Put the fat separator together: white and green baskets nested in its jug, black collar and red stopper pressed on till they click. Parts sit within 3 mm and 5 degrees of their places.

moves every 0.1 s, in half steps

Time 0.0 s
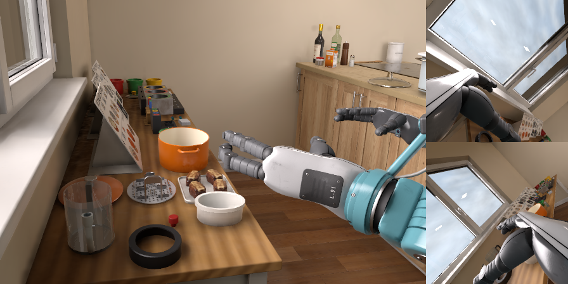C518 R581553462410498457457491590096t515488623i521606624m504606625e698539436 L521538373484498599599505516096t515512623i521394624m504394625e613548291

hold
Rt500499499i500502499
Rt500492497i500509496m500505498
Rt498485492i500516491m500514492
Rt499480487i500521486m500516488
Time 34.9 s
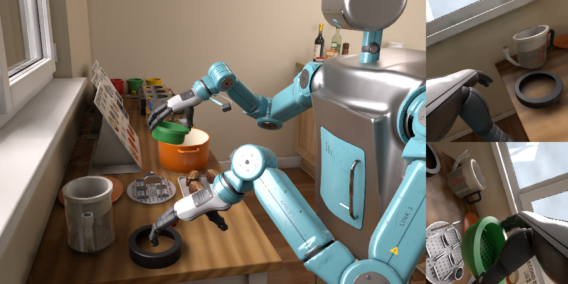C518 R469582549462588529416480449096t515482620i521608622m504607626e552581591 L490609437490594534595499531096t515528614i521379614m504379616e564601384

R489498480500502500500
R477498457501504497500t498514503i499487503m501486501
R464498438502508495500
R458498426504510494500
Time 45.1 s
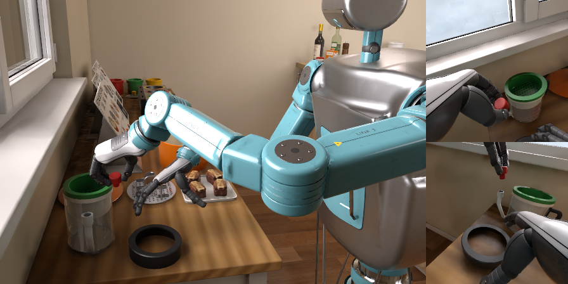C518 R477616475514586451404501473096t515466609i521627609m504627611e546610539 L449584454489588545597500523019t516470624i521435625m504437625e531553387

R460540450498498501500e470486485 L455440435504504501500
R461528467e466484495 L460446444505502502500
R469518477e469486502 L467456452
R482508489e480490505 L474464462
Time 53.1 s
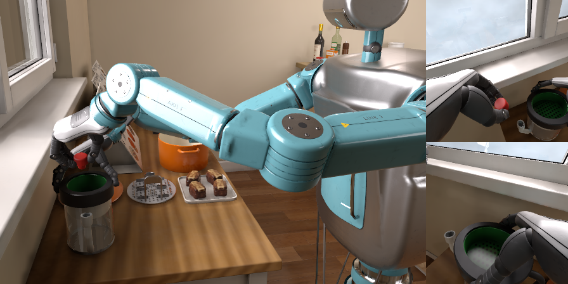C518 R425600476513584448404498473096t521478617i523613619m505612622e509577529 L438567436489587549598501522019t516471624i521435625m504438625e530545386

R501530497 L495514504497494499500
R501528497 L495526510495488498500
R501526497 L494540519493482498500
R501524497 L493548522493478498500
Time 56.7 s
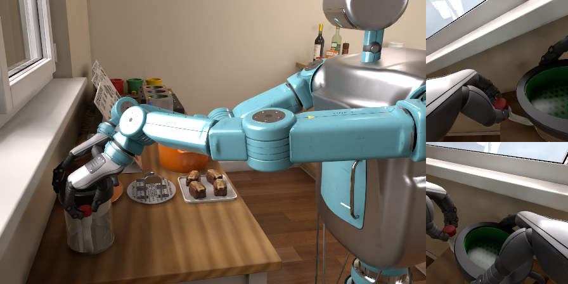C518 R426600475513584448404498473096t520478618i523614619m504613621e509577529 L434600448483597519580502560019t516471624i521435625m504438625e526551419

hold
hold
Lt500494499i499505499m500502500
Lt501500500i499500500m500501500
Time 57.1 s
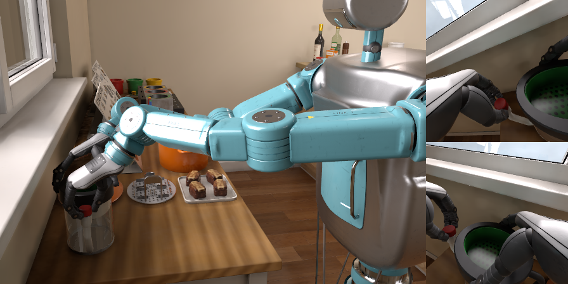C518 R426600475513584448404498473096t520478618i523614619m504612621e509577529 L434600448483597519580502560020t515471624i522435625m504438625e526551419

Lt501501500i500499500m500499500
Lt501502500i500498500m500498500
Lt500502500i500498500
Lt500503500i500498500m500497500
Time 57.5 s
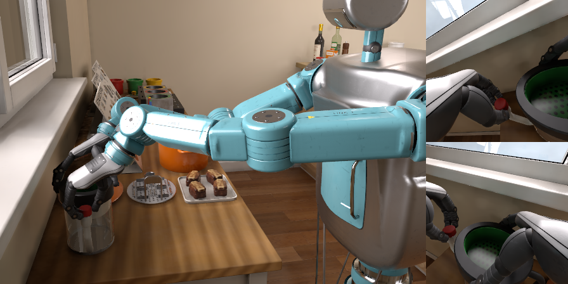C518 R426600475513584448404498473096t520478618i523614619m504613621e509577529 L434600448483597519580502560024t516473625i521432626m504436625e526551419

Lt500505500i500495500m501492500
hold
Lt500503500i500498500m500495500
Lm500499500
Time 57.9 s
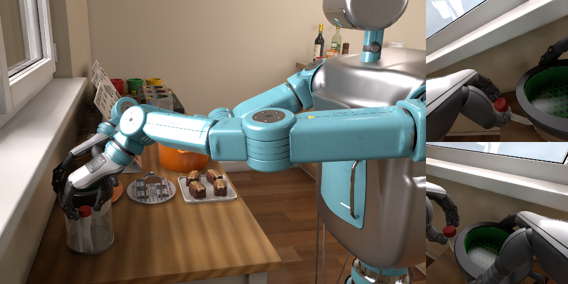C518 R425600475513584448404498473096t521478618i523614619m504613621e509577529 L434600448483597519580502560035t515478625i521428626m504428625e526551419

hold
hold
Rt495528507 L497492499
L498480501
L499474503500502500500
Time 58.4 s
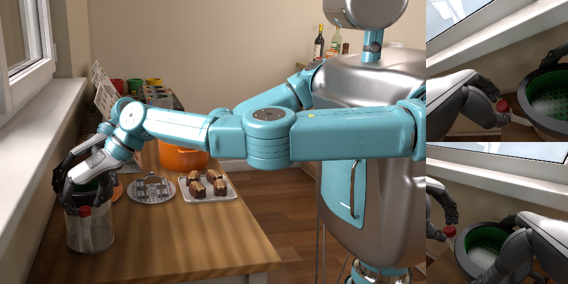C518 R425600475513584448404498473096t521478618i523614619m504613621e509577529 L434597448483597519580502560035t515478625i521428626m504428625e526550418

L502478506500504500500
L508486512499510498500
L512494517499516498500
L513500519500518500500
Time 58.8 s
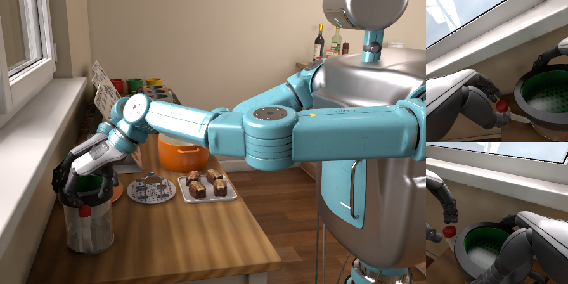C518 R425600475513584448404498473096t521478618i523614619m504613621e509577529 L436594451485597520585502553035t515478625i521428626m504428625e526549415

L512506517500518500500
L507510508500514500500
L501512504
L498514501
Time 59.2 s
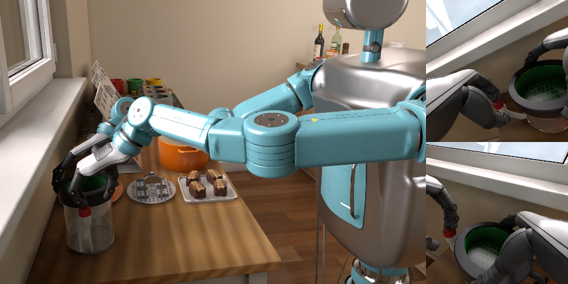C518 R425600475513584448404498473096t520478618i523614619m504613621e509577529 L438595452486597521589503546035t515478625i521428626m504428625e526550411

L498514501
L498516501
L498520501501502497500
L498524501
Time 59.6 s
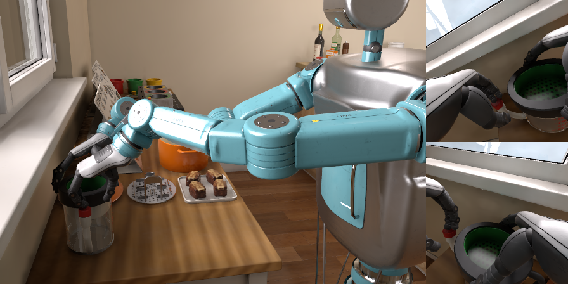C518 R425600475513584448404498473096t521478618i523614619m504613621e509576529 L438596452486597521589503546034t515478625i521428626m504429624e526551411

Rt494528507i499480506m501489502 L498528501
L501530502m499497503e501504502
L501532502e501506502
L501532504m499495505
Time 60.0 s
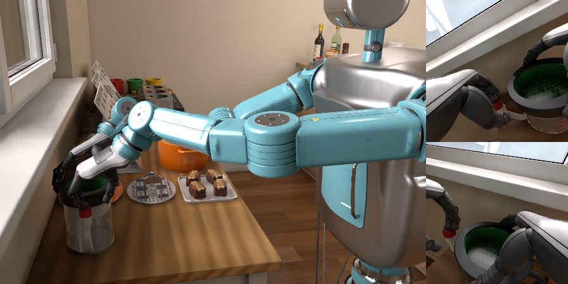C518 R426600475513584448404498474096t520478618i524614619m505613621e509576529 L437597452485597520589505545033t515478625i521428626m504431622e526550411

hold
Lm499493506
hold
Lm499492506
L501524504m499491506
R500524500 L501516504m499490506
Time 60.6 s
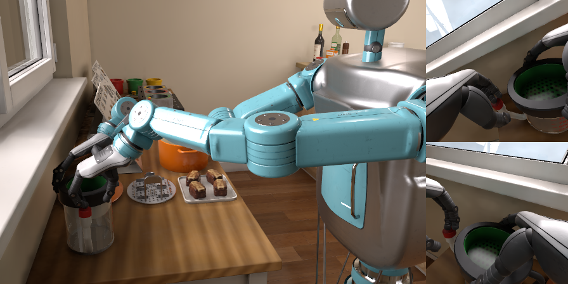C518 R426600475513584448404498474096t520478618i524614619m505613621e509577529 L438596453485597520589505545034t515478625i521428626m504430625e526550411

R500520500 L501508502
R502516499 L500500500m500491505
R502512499 L497494499
R500510500t496527507i497479506m500488502 L496490499m500493502
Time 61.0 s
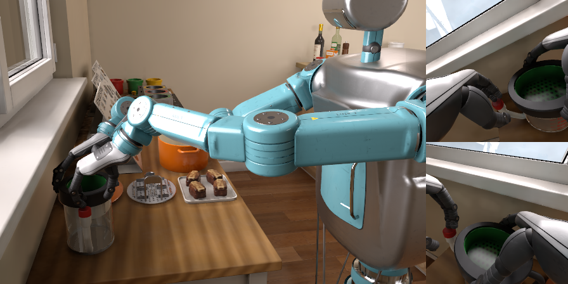C518 R426600475513584448403499474096t520478618i523614619m505613621e509577529 L438594453487597521589502545038t515478625i521428626m504422630e526549411

R500510500 L498492501m500496500
R502510499 Lm501505497
Lm501507496
hold
